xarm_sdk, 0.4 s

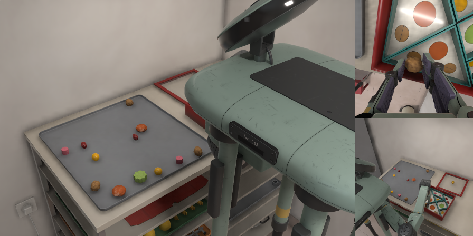R 465 -259 65, 0 0 -100, 29 -96 0, 34. Base. Camera -371 615 868, 68 -49 -55, -59 -81 -1
arm.set_servo_cartesian([465.0, -259.3, 64.8, -179.9, -0.1, 16.8])
arm.set_gripper_position(240)
base.move(0.0, 0.0, 0.0)

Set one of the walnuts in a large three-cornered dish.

arm.set_servo_cartesian([464.4, -260.1, 59.8, -180.2, 0.1, 16.9])
arm.set_gripper_position(213)
base.move(-0.1, -0.1, 0.0)
